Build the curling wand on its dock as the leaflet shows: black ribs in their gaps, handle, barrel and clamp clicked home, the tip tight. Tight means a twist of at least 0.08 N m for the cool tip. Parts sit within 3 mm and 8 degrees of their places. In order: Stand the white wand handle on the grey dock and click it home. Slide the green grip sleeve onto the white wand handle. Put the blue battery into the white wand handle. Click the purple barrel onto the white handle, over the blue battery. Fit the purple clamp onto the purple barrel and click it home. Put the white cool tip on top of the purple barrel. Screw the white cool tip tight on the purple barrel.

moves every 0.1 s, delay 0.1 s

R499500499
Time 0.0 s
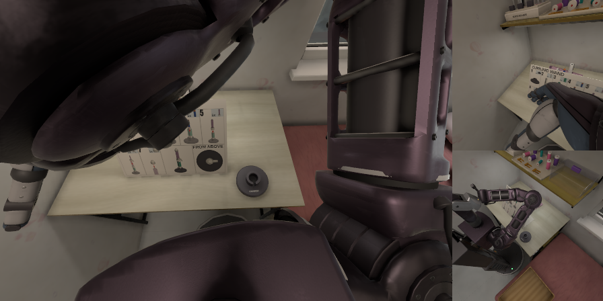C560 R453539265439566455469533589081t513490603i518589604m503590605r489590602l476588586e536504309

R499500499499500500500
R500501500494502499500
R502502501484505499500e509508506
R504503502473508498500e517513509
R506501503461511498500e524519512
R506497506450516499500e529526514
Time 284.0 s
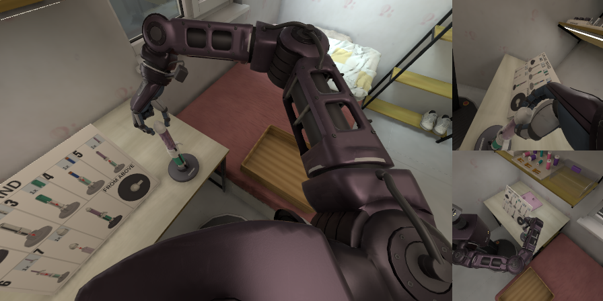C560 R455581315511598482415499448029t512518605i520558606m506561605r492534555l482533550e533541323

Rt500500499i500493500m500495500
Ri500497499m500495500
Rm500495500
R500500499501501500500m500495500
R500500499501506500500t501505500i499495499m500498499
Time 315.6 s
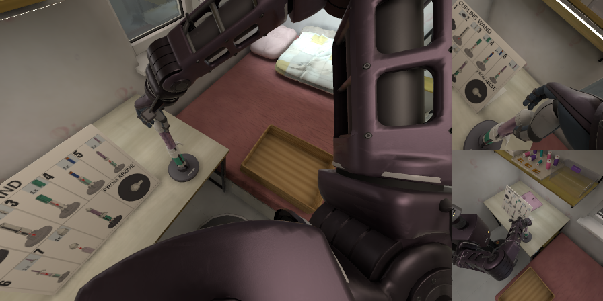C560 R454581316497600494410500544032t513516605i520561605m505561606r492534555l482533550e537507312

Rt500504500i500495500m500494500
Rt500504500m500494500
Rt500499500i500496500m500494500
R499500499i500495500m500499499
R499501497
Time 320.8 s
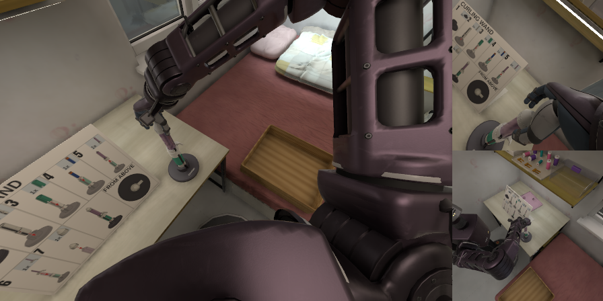C560 R454581314497600494410500544048t512509604i519570605m505570606r492534555l482533550e537507311

hold
hold
R499501499
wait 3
R501498502t500505500i500495500m500495500e501497498
R502497504
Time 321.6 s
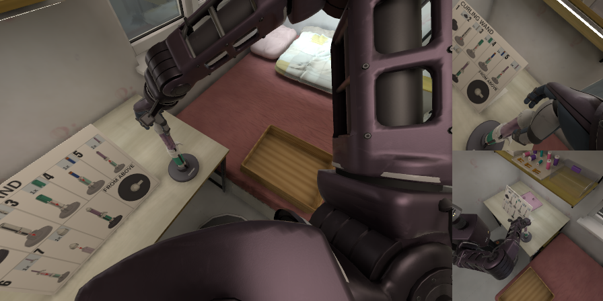C560 R454581314497600494410500544047t512510604i519569605m505569606r492534555l482533550e537507311

Rt500505500i500495500m500495500
Rt500504500i500495500m501495500
Rt500504500m501494500
Rt500504500i500496500m500494500
Rt500504500i500496500m500494500
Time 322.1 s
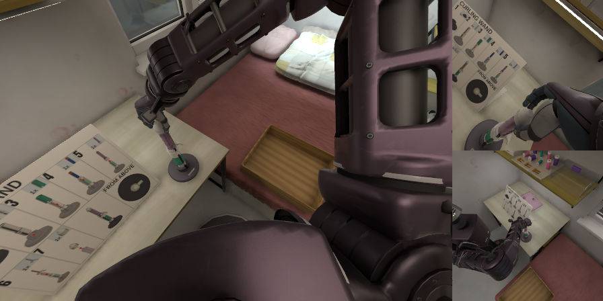C560 R455580315497600494410500544032t512516605i519561605m506560606r492534555l482533550e538507311

Rt500504500i500496500m500494500
R499500499500502500500t500504500i500496500m500494500
R499501499500504500500t500499500i500496500m500494500
R499501499500507500500t500499500i500496500m500499499
R500501499500509500500i500496500
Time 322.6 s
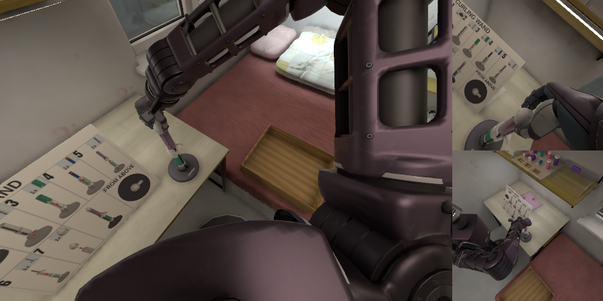C560 R455581315497600494412500547026t512517605i519556605m506555606r492534555l482533550e537507311

R500501499500510500500i500496500
R500501499500510500500t500503500i501500500m500498500
R500500499500509500500t501513497i500496498m499493498r500500499l500500499e499505503
R500500499501508500500t502523494i499491497m499489496r500500497l500500498
Rt503523493i498490497m499488495l501500498
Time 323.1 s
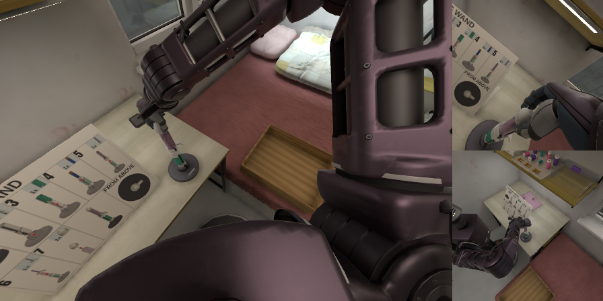C560 R455581315495600494421500561022t512519604i520553605m505555606r492534554l482533549e536507311

Rt503520494l501500498
Rt503521494i498490497m500487495r500500498l501500498
Rt504523492i498489496m500486494r499500498l500500498
Rt504526491i498487496m500485494r499500498l500500498
R499499500500499500500i498488496r500500498l500500498
R499499500500497500500t503521494i498491497m499488495r500500498
R499498500500495499500r500501498l500500498
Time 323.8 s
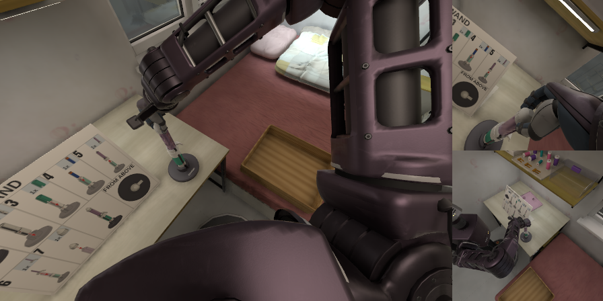C560 R455581315495600495421499562021t512520604i520552605m506555606r492534550l482533545e536507311

R499497499500494500500r500501498l500501498
R499497499500495500500
R499496499500497500500t503524492i499489496m500487494r500501499
Rt503527490i499488495m500486493l500501499
R499496499t503530489i498486495m499484493
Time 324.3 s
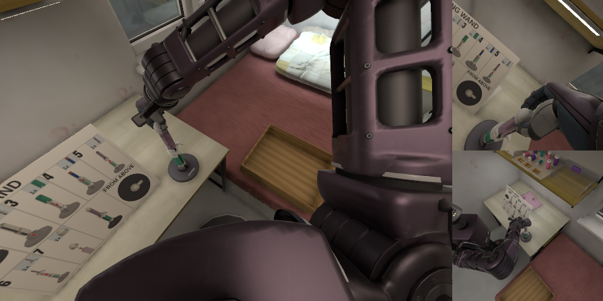C560 R455581315496600494417500556022t513519605i520553605m506555605r492535548l482534543e537507311

Rt502530489i498487495r500501499
Rl500501500
hold
hold
R499498498
R499500498
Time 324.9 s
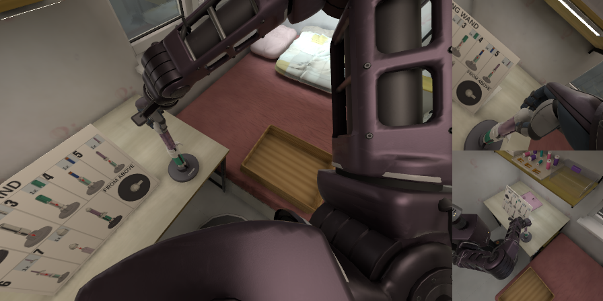C560 R455580315496600494417500556021t513520605i520552605m504554606r492536547l482535543e537507311

R499502498
R500503498t500522493i498491497m501489495
R500503499t500521494
R500504499t500523493
R500502499t501525491i498489496m500486494
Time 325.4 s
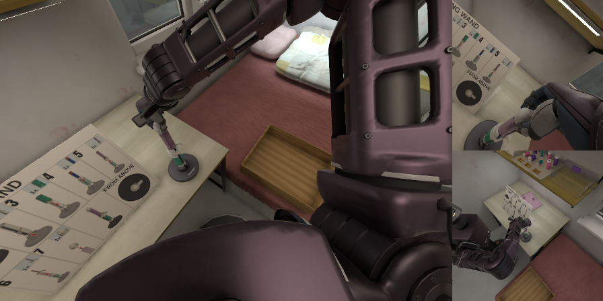C560 R455581315496600495417499556022t513519605i519553605m505554605r492536547l482535543e537508312

R500501499t501528490i498488496m499485493
Rt502529489i498487495m499484492
hold
Ri499487495
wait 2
Rt500515496i499494498m499492497
Rt499500500i499500500m500499500
Rt500498500i499502500m500502500
Rt500496500i499504500m500504500
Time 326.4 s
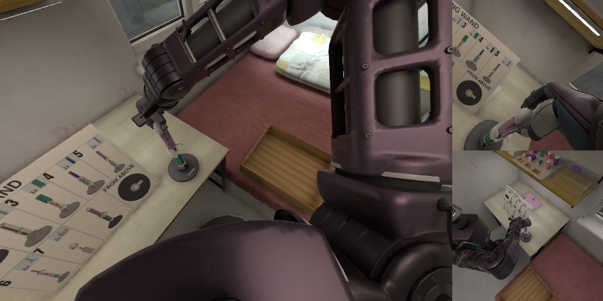C560 R455581315496600495417500556024t512518605i520553605m506555606r492536547l482535543e537508312

Rt500491499i500512500m500511499r500500501l500500501
Rt500487499i500519499m500517499r500497503l501498503
Rt500492500i500514500m500512500r500498505l500499503
Ri500507500r500499503l501498505
Rr500500502l500499504
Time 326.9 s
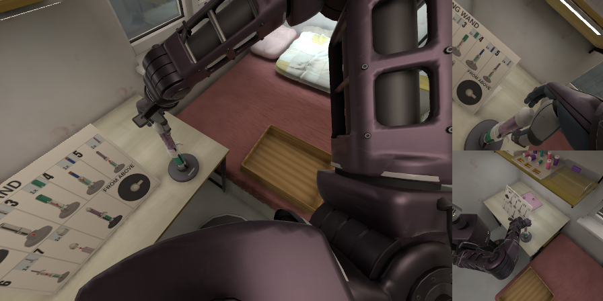C560 R455581315496600494417500556052t512507604i519571605m506571605r492534551l482534546e537508312

Rt500501500r500501503
R499499499
Rr500500503l500500501
hold
hold
R502498504r500499501
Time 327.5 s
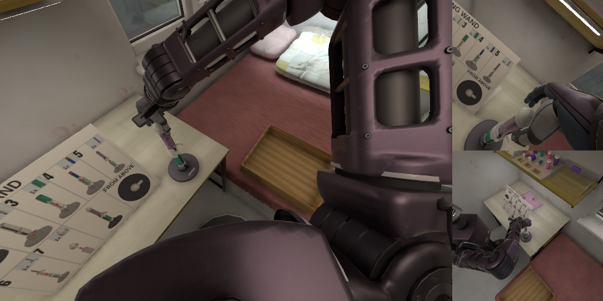C560 R455581315496600494417500556051t512507604i519571605m506571605r492534555l482533549e537508312

R506497509
R513493519
R518489526
R520483530
R519480529
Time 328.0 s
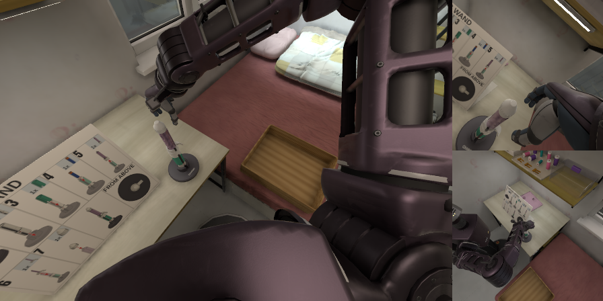C560 R460578323496600494417500556051t512507604i519571605m506571605r492533555l482533550e543508312

R517478527
R514480522
R509486514
R504492507
R501497502
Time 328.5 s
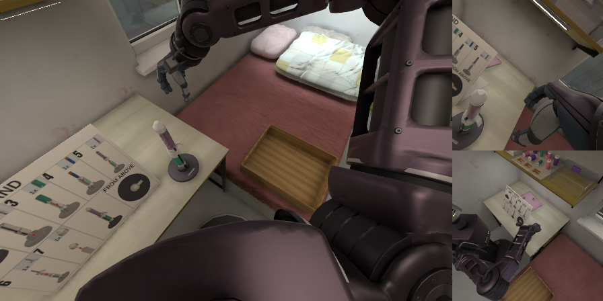C560 R468569335496600494417500556051t512507604i519571605m506571605r492533555l482533550e553510311

hold
hold
hold
R499499499
hold
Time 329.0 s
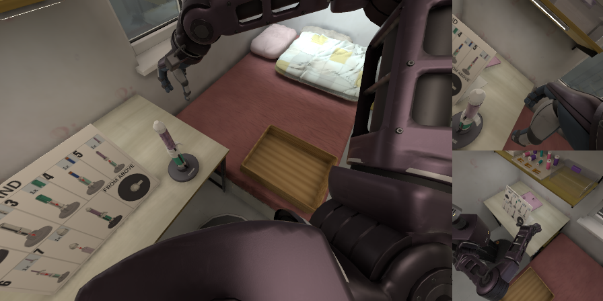C560 R468569335496600494417500556051t512507604i519571605m506571605r492533555l482533550e553510311

hold
hold
hold
hold
hold
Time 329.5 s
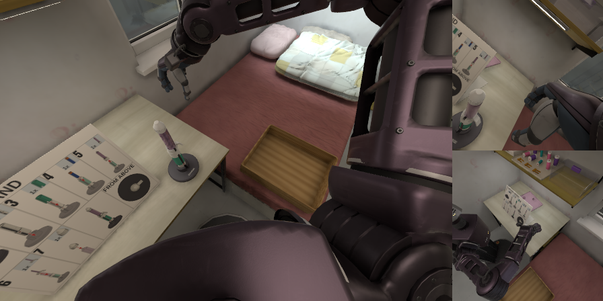C560 R468569335496600494417500556051t512507604i519571605m506571605r492533555l482533550e553510311

done
